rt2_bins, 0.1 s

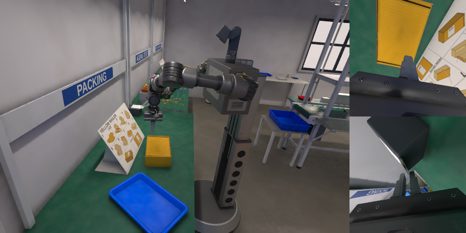R 537 -575 88, 73 60 -32, -49 13 -86, 11. L 509 54 181, 0 0 -100, 100 -9 0, 0. Base. Camera 610 1115 774, -20 -89 -42, -98 18 8

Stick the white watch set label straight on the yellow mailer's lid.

0 128 128 128 128 127 128 235 128 128 128 128 128 128 254 128 128 128
